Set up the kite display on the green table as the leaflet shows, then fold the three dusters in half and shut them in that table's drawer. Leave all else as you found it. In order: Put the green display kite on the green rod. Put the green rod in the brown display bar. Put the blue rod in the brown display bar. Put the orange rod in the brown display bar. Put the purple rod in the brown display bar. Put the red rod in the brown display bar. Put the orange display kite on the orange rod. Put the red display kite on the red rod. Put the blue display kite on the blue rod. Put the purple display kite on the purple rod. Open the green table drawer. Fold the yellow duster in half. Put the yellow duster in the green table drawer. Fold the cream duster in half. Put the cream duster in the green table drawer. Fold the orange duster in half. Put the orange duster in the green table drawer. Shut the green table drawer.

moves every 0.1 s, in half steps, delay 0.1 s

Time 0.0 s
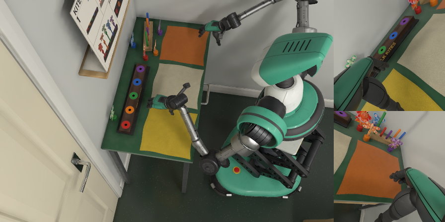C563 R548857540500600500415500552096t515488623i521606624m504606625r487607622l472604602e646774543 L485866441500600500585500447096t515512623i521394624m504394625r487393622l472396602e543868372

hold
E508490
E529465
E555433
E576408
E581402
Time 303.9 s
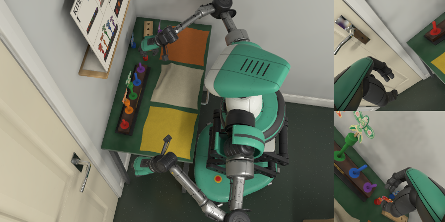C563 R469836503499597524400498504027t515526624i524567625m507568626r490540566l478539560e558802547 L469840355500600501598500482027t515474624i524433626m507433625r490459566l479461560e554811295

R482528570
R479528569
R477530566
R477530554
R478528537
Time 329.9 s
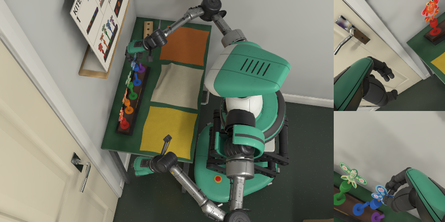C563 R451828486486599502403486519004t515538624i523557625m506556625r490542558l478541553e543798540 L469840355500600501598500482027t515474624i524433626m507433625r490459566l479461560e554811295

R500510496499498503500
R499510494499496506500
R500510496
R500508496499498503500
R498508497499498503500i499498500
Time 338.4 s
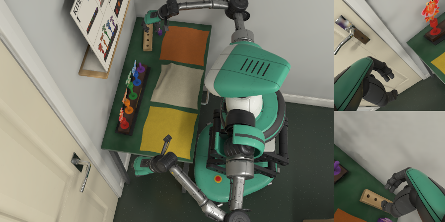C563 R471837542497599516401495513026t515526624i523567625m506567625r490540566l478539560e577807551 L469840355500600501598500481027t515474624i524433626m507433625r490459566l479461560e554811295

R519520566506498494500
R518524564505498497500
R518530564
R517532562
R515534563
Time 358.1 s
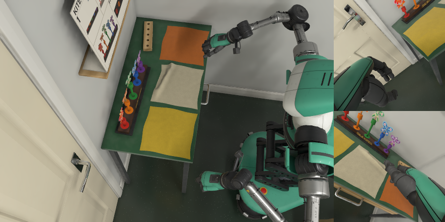C563 R551830495500600500402500522000t564596580i523581605m505584611r487578606l470568598e645806532 L536840340500600500598500479027t515474624i524433626m507433625r490459566l479461560e619811277

R501556482500498506500l500503502
R500576478502498510500l500503502
R501582476503498512500l500503502
R500584474502496510500l500503502
R500584474500496511500l500503502
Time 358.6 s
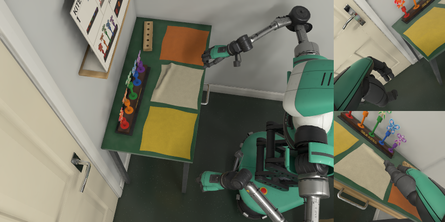C563 R551847490492600502402492520000t564596580i523581605m505584611r487578606l470573601e649808532 L536840340500600500598500479027t515474624i524433626m507433625r490459566l479461560e619811277

R500582474501496513500l500504502
R503582475503496512500l500504502
R505582474503498514500l499504501
R511578480505500522500l499504501
R520572485504500531500l499504501
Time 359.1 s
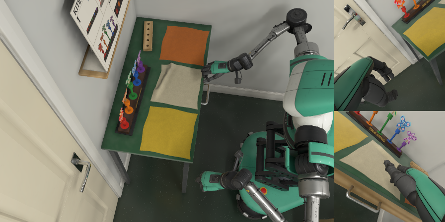C563 R551869483481598504403481516000t564596580i523581605m505584611r487578606l470579604e649812532 L536840340500600500598500479027t515474624i524433626m507433625r490459566l479461560e619811277

R525570488505498534500l500504501
R525570488506498536500l500504501
R525570488506500536500l500504501
R521568487506500536500l500504500
R510550492506500536500l499505500e467538494
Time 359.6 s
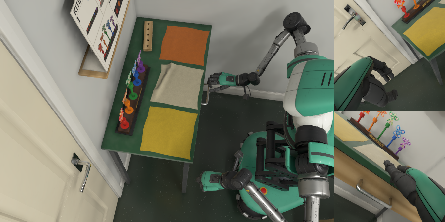C563 R557888480452588508414452515000t564596580i523581605m505584611r487578606l469586606e650818532 L536840340500600500598500479027t515474624i524433626m507433625r490459566l479461560e619811277

R496530500505500534500l499505500
R484518504505500534500l499504500
R484520504505500534500l500504500
R486520503505500534500l500504499
R486522503505500534500l500505499
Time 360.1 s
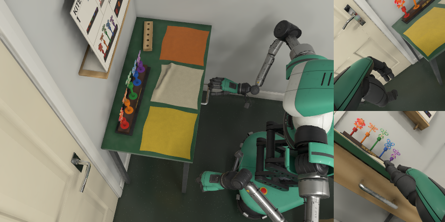C563 R554895480427568512433426511000t564596580i523581605m505584611r487578606l469593606e641828529 L536840340500600500598500479027t515474624i524433626m507433625r490459566l479461560e619811277

R480530504505500534500l499505499
R474540504505500533500l499504499
R474542504504500526500l499504498
R477538503503500518500l499505498
R487524501l500504499
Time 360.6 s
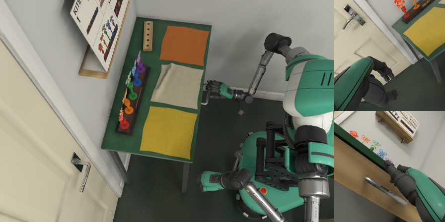C563 R548903481412546514455411508000t564596580i523581605m505584611r487578606l468600604e632842522 L536840340500600500598500479027t515474624i524433626m507433625r490459566l479461560e619811277

R496508502501500502500l500503499
Rl500503498
Rl499503498
hold
R496502500
R494504500
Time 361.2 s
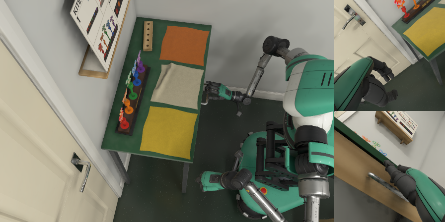C563 R546906481411542514458409507000t564596580i523581605m505584611r487578606l467605602e630845520 L536840340500600500598500479027t515474624i524433626m507433625r490459566l479461560e619811277

R492506501e487502495
R494508500
R496510500
R496512502
R498510501
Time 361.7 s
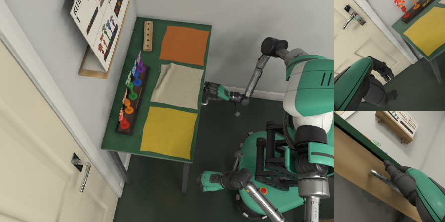C563 R545908482411542514458409507000t564596580i523581605m505584611r487578606l467605602e628846518 L536840340500600500598500479027t515474624i524433626m507433625r490459566l479461560e619811277

R500510500
R500510500
R500510500
R500510500
R500512500
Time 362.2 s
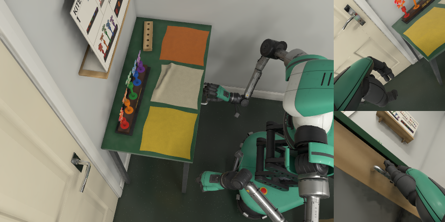C563 R544911482411542514458409507000t564596580i523581605m505584611r487578606l467605602e627848517 L536840340500600500598500479027t515474624i524433626m507433625r490459566l479461560e619811277

hold
R500502500
Rl500503498
R500500500
Rl500502499
R504500498
R508500499
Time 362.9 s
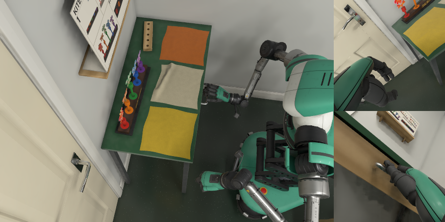C563 R544913482411542514458409507000t564596580i523581605m505584611r487578606l467607601e627849516 L536840340500600500598500479027t515474624i524433626m507433625r490459566l479461560e619811277

R511500500
R513498499
R514498497
R514498497
R516498498501500502500
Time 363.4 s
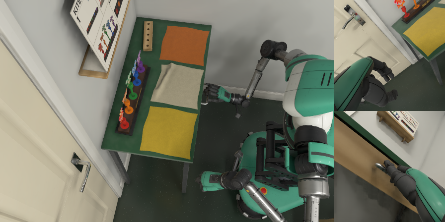C563 R546913481411543514458410507000t564596580i523581605m505584611r487579606l467607600e628849516 L536840340500600500598500479027t515474624i524433626m507433625r490459566l479461560e619811277

R520498496
R520498496
R518498497
R518500497
R516500498
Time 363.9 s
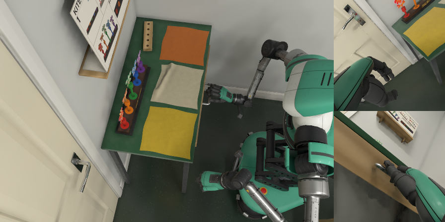C563 R549913481411543514458410507000t564596580i523581605m505584611r487579607l467607600e629849517 L536840340500600500598500479027t515474624i524433626m507433625r490459566l479461560e619811277

R513498499
hold
hold
R510500498
R520500496
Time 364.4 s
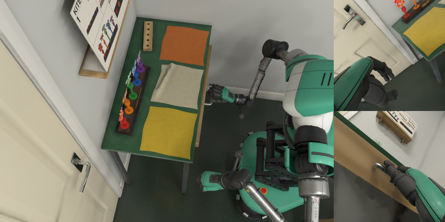C563 R551913481411543514458410507000t564596580i523581605m505584611r487579606l467607600e630849517 L536840340500600500598500479027t515474624i524433626m507433625r490459566l479461560e619811277

R534498493
R542498491
R545500493e510500503
R545500493e508500503
R545498493e510500503
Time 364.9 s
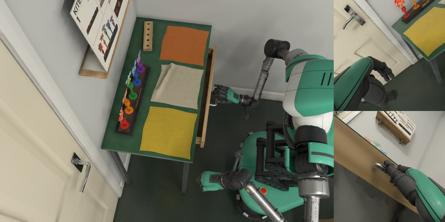C563 R559913479411543514458410507000t564596580i523581605m505584611r487579606l467607600e633849518 L536840340500600500598500479027t515474624i524433626m507433625r490459566l479461560e619811277

R545500493
R543500493
R545500493
R545498493
R545498493
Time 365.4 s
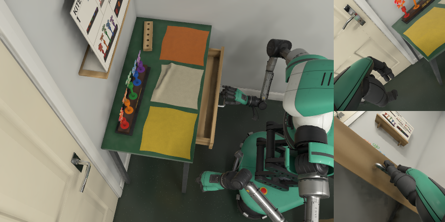C563 R570913477411543514458410507000t564596580i523581605m505584611r487579606l467607600e636849519 L536840340500600500598500479027t515474624i524433626m507433625r490459566l479461560e619811277

R543500493
R543500493e524508501
R543498493e526508500
R545498493e528506499
R543498493e527506498
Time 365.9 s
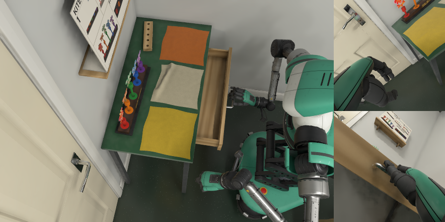C563 R580913476411543514458410507000t564596580i523581605m505584611r487579606l467607600e641850520 L536840340500600500598500479027t515474624i524433626m507433625r490459566l479461560e619811277

R543500493e524506496
R534500495e518506497
R526498496e514504498
Re508504499
R506500498
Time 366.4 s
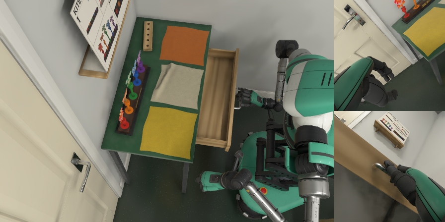C563 R591913474411542514458409507000t564596580i523581605m505584611r487579606l467607600e647851519 L536840340500600500598500479027t515474624i524433626m507433625r490459566l479461560e619811277

hold
hold
hold
R506498500
R511498500
R514500498
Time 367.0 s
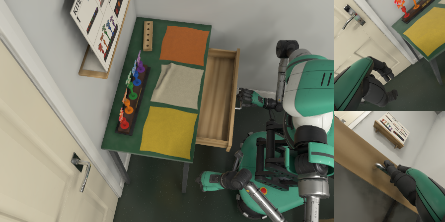C563 R592913474411542514458409507000t564596580i523581605m505584611r487579606l467607600e648851519 L536840340500600500598500479027t515474624i524433626m507433625r490459566l479461560e619811277

R514500498
R514498498e512504497
R514498498e514502498
R514498498
R514500498
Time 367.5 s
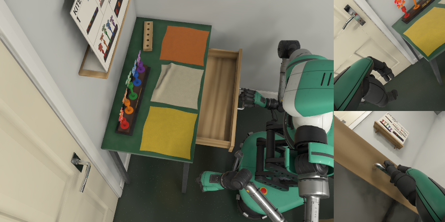C563 R595913473411543514458410507000t564596580i523581605m505584611r487579606l467607600e650851519 L536840340500600500598500479027t515474624i524433626m507433625r490459566l479461560e619811277

R513500499
R513498499
R514498498
R514500498e514504497
R514500497
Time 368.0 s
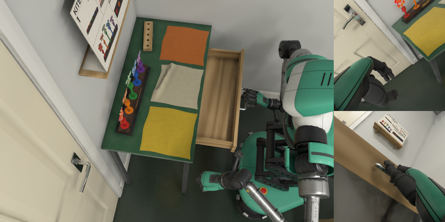C563 R598913473411542514458409507000t564596580i523581605m505584611r487579606l467607600e651851519 L536840340500600500598500479027t515474624i524433626m507433625r490459566l479461560e619811277

R514498498
R514498498
R513500499
R512500497
R514500498e512502497
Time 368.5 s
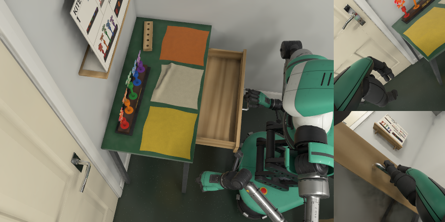C563 R601913472411542514458409507000t564596580i523581605m505584611r487579606l467607600e653851519 L536840340500600500598500479027t515474624i524433626m507433625r490459566l479461560e619811277

R514498498e514502497
R514498498e512502497
R514500498
R513500499
R513498499
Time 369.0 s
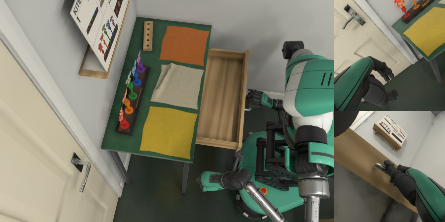C563 R604913472411542514458409507000t564596580i523581605m505584611r487579606l467607600e656852518 L536840340500600500598500479027t515474624i524433626m507433625r490459566l479461560e619811277

R514498498
R514500498
R514500498e514504497
R512500497
R514498498
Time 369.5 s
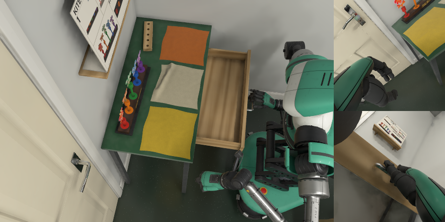C563 R607913471411542514458409507000t564596580i523581605m505584611r487579606l467607600e657852518 L536840340500600500598500479027t515474624i524433626m507433625r490459566l479461560e619811277

R513498499499500503500
hold
hold
hold
R500482500e513488505
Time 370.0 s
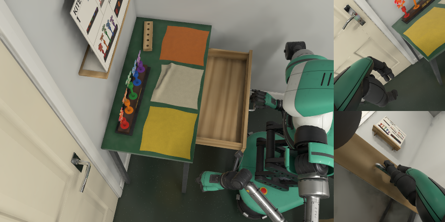C563 R609912471410542514459409507000t564596580i523581605m505584611r487579606l467607600e658852518 L536840340500600500598500479027t515474624i524433626m507433625r490459566l479461560e619811277

R498460501500502500500e519472516
R493436499
R488420496501500497500
R481412495
R474414495499500498500
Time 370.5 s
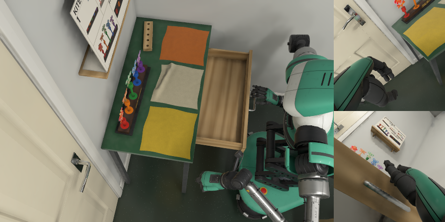C563 R607898471411544515457410507000t564596580i523581605m505584611r487578606l467607600e661844522 L536840340500600500598500479027t515474624i524433626m507433625r490459566l479461560e619811277

R453432502500500494500
R432452508500500489500
R419464514497500486500
R415470515496500484500
R414480516497500482500
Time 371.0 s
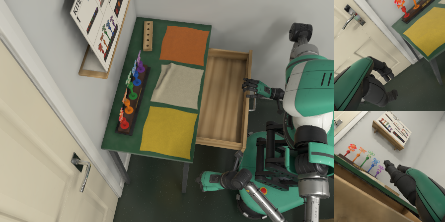C563 R594885472415551515450414508000t564596580i523581605m505584611r487578606l467607600e659830528 L536840340500600500598500479027t515474624i524433626m507433625r490459566l479461560e619811277

R412490517496500480500
R410494517495500478500
R408494518497500477500
R408492514497500477500
R412488508496500476500
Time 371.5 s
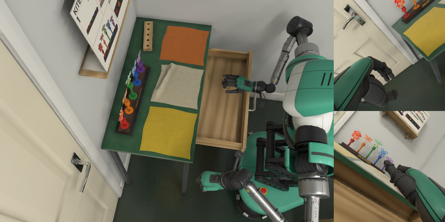C563 R568882477427568513433426511000t564596580i523581605m505584611r487578606l467607600e656823531 L536840340500600500598500479027t515474624i524433626m507433625r490459566l479461560e619811277

R417476497495498472500
R419466488495498467500
R423460482495498466500
R424458479495496466500e446516494
R431454474495496466500e433516491
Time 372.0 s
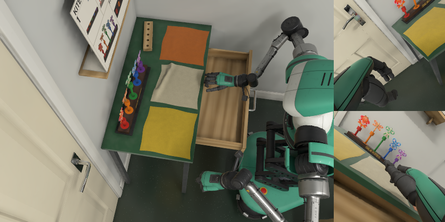C563 R548876474449586508415448512000t564596580i523581605m505584611r487578606l467607600e649825530 L536840340500600500598500479027t515474624i524433626m507433625r490459566l479461560e619811277

R441448466495496467500
R449446460495496467500
R455444460495496467500
R467454466496496474500
R477466475497496482500
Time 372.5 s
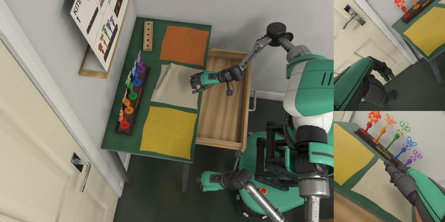C563 R534862465476597503403476510000t564596580i523581605m505584611r487578606l467607600e628829526 L536840340500600500598500479027t515474624i524433626m507433625r490459566l479461560e620811277

R487482488498498490500
hold
hold
hold
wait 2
Rt507491505i500502506m500501501r500499500
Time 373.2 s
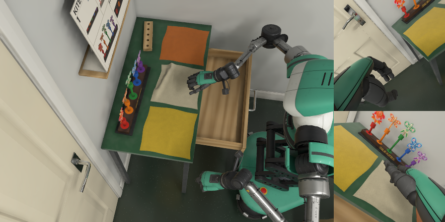C563 R532860463482598502402482509000t564596580i523581605m505584611r487578606l467607600e621830523 L536840340500600500598500479027t515474624i524433626m507433625r490459566l479461560e620811277

Rt512465523i500510516m501505506r500489496l500492504
Rt496434539i500524517m501512511r501475486l503463508
Rt460413539i500521512m501518512r503466469l510437488
Rt443427522i500511504m501516508r503474467l511444461
Rt458455505r502488476l504470455
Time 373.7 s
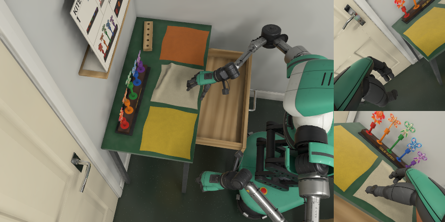C563 R532860463482598502402482509051t563534619i524604623m505597622r488553591l474569607e621830523 L536840340500600500598500479027t515474624i524433626m507433625r490459566l479461560e620811277

Rt481479497i500500501
Rt490492497r500499496l503502490
R499498498t493503500i500494501m500497500l502501496 L499500503t500503500i500497499m499497500
R493500494501500497500t495511501i500489501m500492500 L491506510t500509500i500491499m499491500
R485504489t499515501i500490500m500488500 L479514522t500512500i500487500m499488500
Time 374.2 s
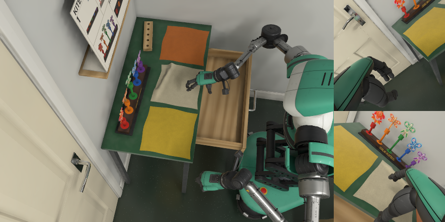C563 R532859463482598502402482509096t515490623i523600626m506605625r490540566l478539560e621830523 L536840340500600500598500479030t515476624i523431625m506431625r490459566l479461560e619811277

R473508483498498496500i500494499m500488500 L466522538500502500500
R466510479498498494500i500493499m500488500 L457528548
R462510477500498494500i500489500m500488500 L452530552
R462510475500500496500t500501498i500489500m500489500 L453530554
R464510476500500496500t500507500i500496500m500495500 L453530554501502502500
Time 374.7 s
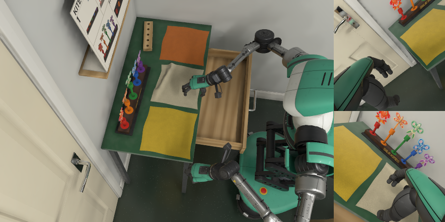C563 R524862458487599501401487508066t515504625i523584626m506585625r490540566l479539560e613832518 L525847351501600500598499478052t515486624i524420625m506420625r490459566l479461560e607804281

R464510476500498496500t500505500i500498500m500497500 L453530554
R462510477500498496500t500504500 L452528552501502502500
R462510477498500496500t500504500e464498471 L450528553e438480543
R464510476498500494500t500503500i500498500m500498500 L451530555501502502500e440480548
R462508477500498494500t500509499i500495499m500495499r500501498l500500498 L453528554
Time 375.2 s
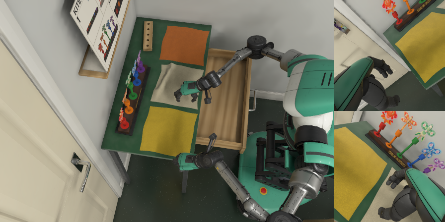C563 R514865451492600501401492508054t515511625i523581626m506581625r490540566l479539560e603834509 L513855365501600500597499476052t515487624i524420625m506420625r490459566l479461560e590798291

R462508477500498496500t500502500i500499500m500499500r500501500l501500500 L452528552
R463510474498498496500t500499500i500501500m500502500r500500501 L452530552501502502500
R463510474498500496500l500500501 L453530554
R464510476500500496500 L453530554
R465510478500500496500 L451528555501502502500
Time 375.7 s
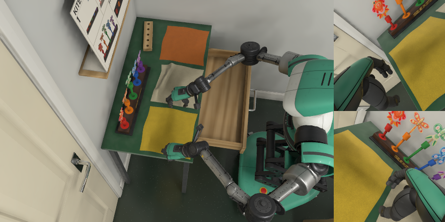C563 R504868445498600500400498506052t515513624i523580625m506580625r490540566l479539560e594834500 L500863380501600500597499475052t515487624i524420625m506420625r490459566l479461560e575797305

R468514481500498496500 L452530552e460510562
R480526489 L459536543e468512554
R494536496 L470544532e475518545
R500534500 L483544518
R500524500 L496536506
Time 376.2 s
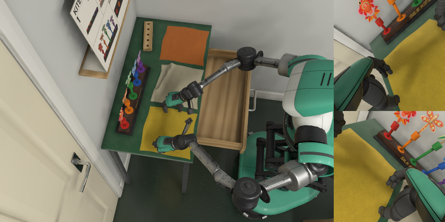C563 R498875442501600501400501506052t515513624i523580625m506581625r490540566l478539560e590835493 L489873391501600500596499474052t515487624i524420625m506420625r490459566l479461560e566801320

R502514499 L501522497
hold
hold
L500498500
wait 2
R500500500 L500500500
R500504500 L500504500
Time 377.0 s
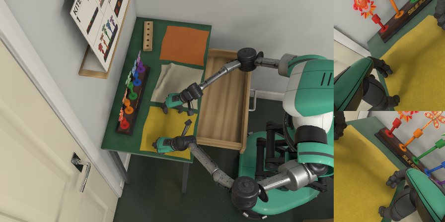C563 R498877442500600500400500506052t515513624i523580625m506581625r490540566l478539560e590836492 L489877391500600500597500474052t515487624i524420625m506420625r490459566l479461560e565803321

R500506500 L500506500
R502506499 L500506500
R502506499 L502506499
R501506502 L503506501
R501506502 L503506501
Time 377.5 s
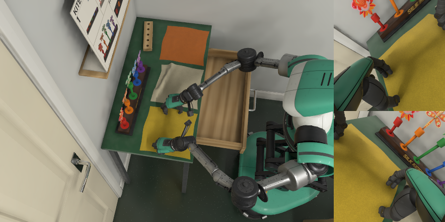C563 R499879441500600501400500506052t515513624i523580625m506581625r490540566l478539560e590837492 L489879391500600500597500474052t515487624i524420625m506420625r490459566l479461560e565804322

R501506502 L500506500
R500508500 L500508500
Ri501501500
Rt500501500 Lm501499500
Lm501499501
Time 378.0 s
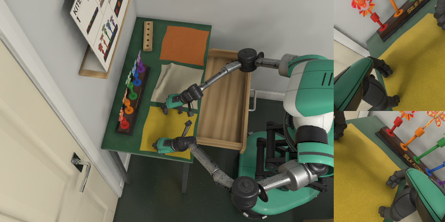C563 R499879441500600500400500506053t515513624i524580625m506581625r490540566l478539560e591837492 L489879391500600500597500474052t515487624i523420625m506420625r490459566l479461560e564805322

Lt501500501
Rt500505500i500495500m500495500 Lt500495500i500505500m500504500
Lm500505500
Li500505500
Rt500505500i500495500m500495500 Li500505500m500505500
Ri500495500m500495500 L500506500t501500500i500505500m500505500
Rt500501500i500495500m500495500 Li500505500m500505500
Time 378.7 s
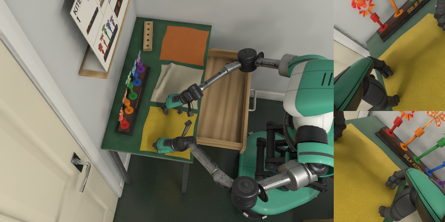C563 R498879441500600500400500506049t515514624i524578625m506578625r490540566l478539560e590837492 L489879391500600500597500474048t514486624i523424625m506422625r490459566l479461560e564805322

Ri500494500m500495500 L502508499i500505500m500505500
R503508501m500495500 L502508499i500505500m500506500
Ri500493500m500494500 Li500506500
Ri500493500m500494500 Li500506500m500501500
Ri500492499m500494499 Lt500499500i500507499
Ri499497499m500493499 Li500505499
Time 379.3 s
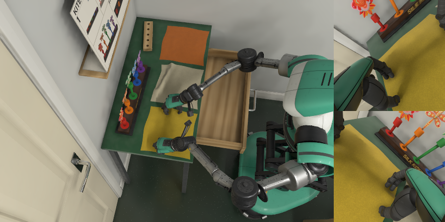C563 R498879442499600500400499506044t515514624i524573626m507572626r490540566l478539560e590837492 L489879391499600500597501474044t515487624i524431626m507426626r490459566l479461560e564805322

Rm500493499 Lt500491499i499507498m500505498l500500499
Rm500495500 Lt501482497i499510497m499509497r500500497l500500497
Ri500498500m500495500 Lt502476496i498513497m499512497l501500497
Rt500499500m500495500 Lt502477496r500500497
R500510500i500498500m500495500 Lt502483497i499507499m500507499r500500497l501499497
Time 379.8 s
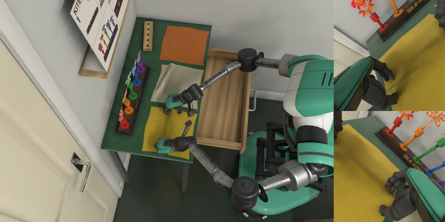C563 R498879441499600500400499506038t515515624i524573626m507564625r490540566l478539560e591837492 L490879391500600500597500474031t514481624i523438624m506432623r490459564l479461558e564805322

Rm500495500 L498506501t501489498i500507499m500506499
Rm500495500 Lt500493498i500507498m500506499r500500497l500500498
Rm500494500 L502508499t500494498i499508498m500506499r500500497l500500498
R504508500t500510499i499495499m499496498r500500499l501500499 Lt500493498i499508498m500505500l500500498
Rt501519497i499491498m499492496r500500497l501500497 Li499509498m500504500r499499497l500499498
